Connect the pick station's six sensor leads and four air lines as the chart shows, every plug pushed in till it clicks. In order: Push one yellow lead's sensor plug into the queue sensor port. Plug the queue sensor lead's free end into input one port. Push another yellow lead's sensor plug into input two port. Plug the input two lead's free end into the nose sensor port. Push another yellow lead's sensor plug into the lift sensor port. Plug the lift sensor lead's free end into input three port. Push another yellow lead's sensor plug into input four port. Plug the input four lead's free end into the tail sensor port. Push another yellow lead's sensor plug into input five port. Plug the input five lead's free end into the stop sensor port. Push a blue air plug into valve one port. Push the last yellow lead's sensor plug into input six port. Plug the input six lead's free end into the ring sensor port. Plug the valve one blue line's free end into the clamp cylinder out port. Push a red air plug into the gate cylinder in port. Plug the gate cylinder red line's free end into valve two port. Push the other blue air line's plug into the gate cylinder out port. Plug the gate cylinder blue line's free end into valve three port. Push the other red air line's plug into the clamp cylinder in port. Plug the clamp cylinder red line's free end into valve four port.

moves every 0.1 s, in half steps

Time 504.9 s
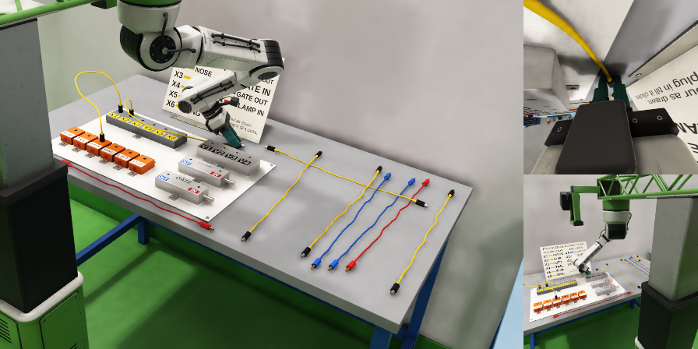C532 R500737680561580498503500600014e515641630

R487464498500502500500
R478452494499506503500
R461436485500514507500
R442424480502522511500e506472503
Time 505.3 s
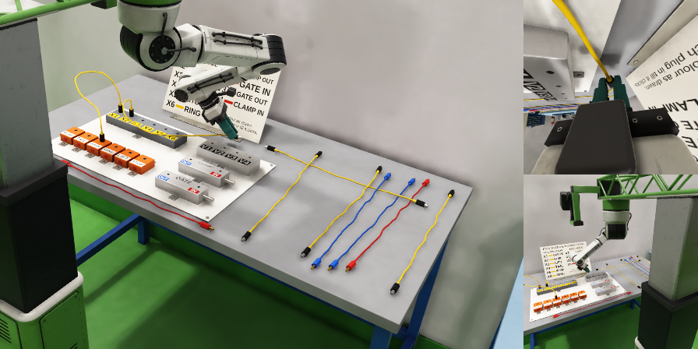C532 R496727679558581496508500600014e516637630

R424420473501532513500e501476509
R409418467501538518500e494454522
R400418464505542520500e489426532
R396418461507546519500e488430528
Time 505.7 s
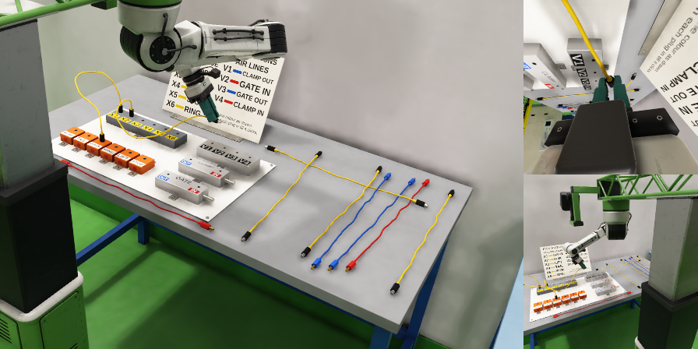C532 R480712673548587486529499596014e516627634

R392424461508546521500e489442520
R389428465509546523500e488460516
R383436474511546523500e491482512
R378446481517548525500e486496515
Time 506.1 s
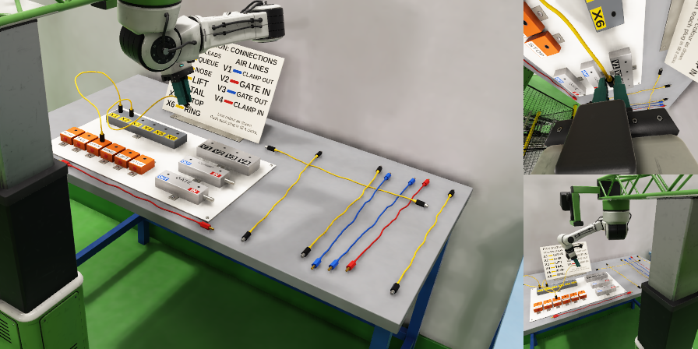C532 R457696666528594480558499581014e513618638

R372456491521548525500
R369464498526546524500
R365468503528546523500
R363472504531546521500
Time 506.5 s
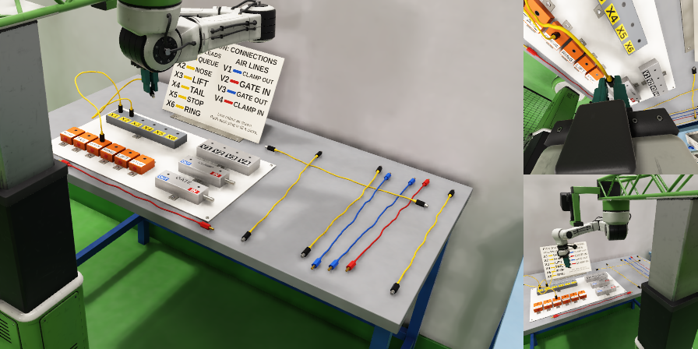C532 R427686664505600493584500554014e507621644

R361472505534546519500
R363472504535546517500
R365472503536546514500e382506564
R368478503537546511500e365498563
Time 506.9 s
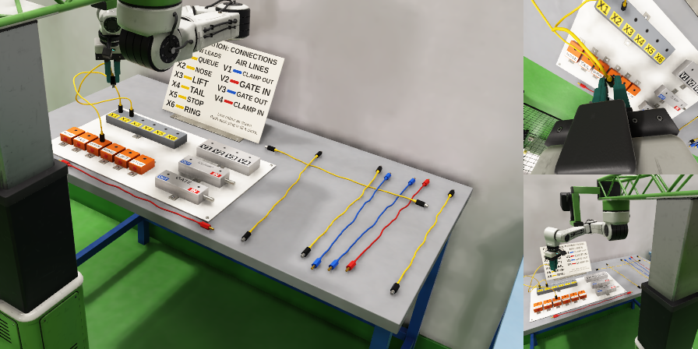C532 R398680665495598518597500522014e487624656

R376492498541546506500e347506555
R387510492543548503500e329492544
R400536484546548499500e304464529
R413556482547550493500e293474507
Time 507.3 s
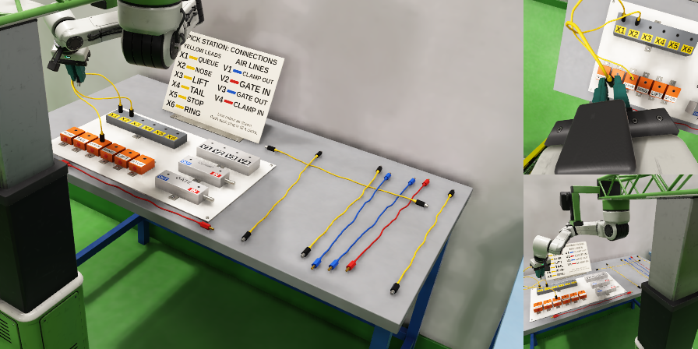C532 R377681664503590544600501492014e451621666

R429574481548550491500e302520482
R446584483546546487500e322548461
R468584498536538486500e368550457
R487580517525528488500e418554462
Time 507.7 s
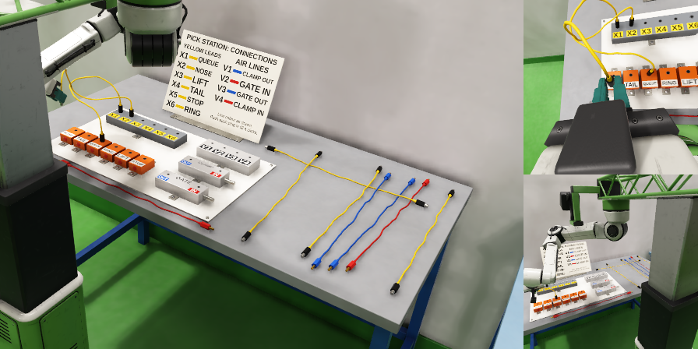C532 R362699661532568567590501456014e414627659

R507576535517518493500e469548479
R520572546507508496500e499540491
R526564545502502499500e521538500
R523558535e525540499
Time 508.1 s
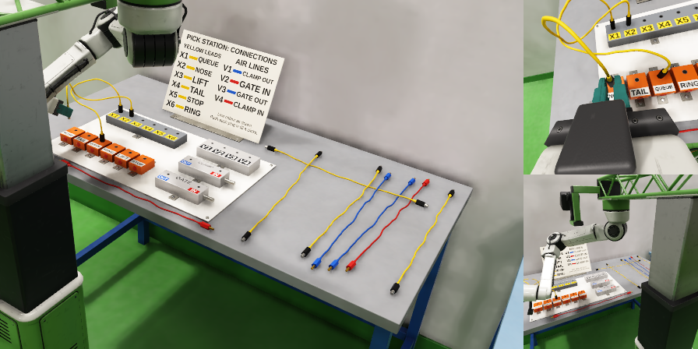C532 R365714669540561568586501449014e411637656

R515546521e515530498
R507532512
R502518503
R500508500
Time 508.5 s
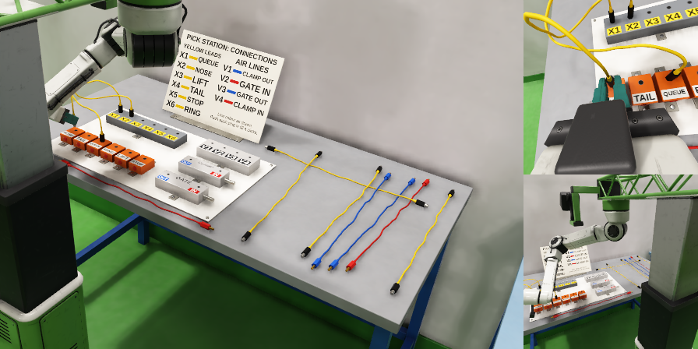C532 R367722673540561569586502449014e413642656

hold
hold
hold
hold
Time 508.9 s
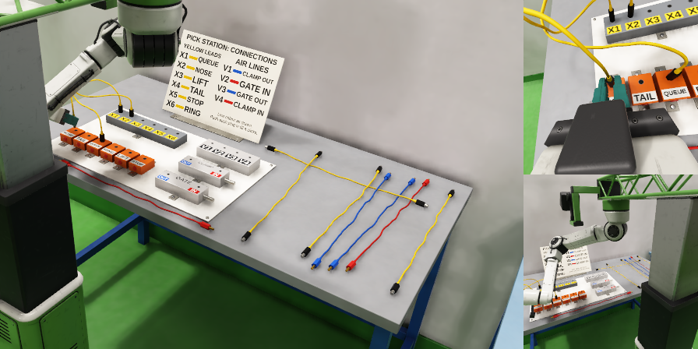C532 R367722673540561569586502449014e413642656

hold
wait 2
R503506501502500499500
R504512500503500501500
R503512498
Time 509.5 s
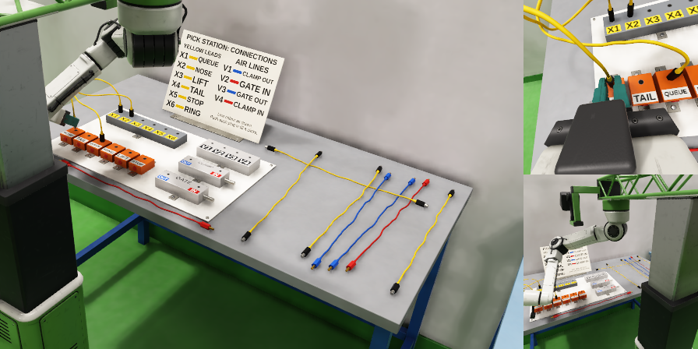C532 R367723673540560569586502449014e413643655

R502508499
R500508500
R500508500
R500508500
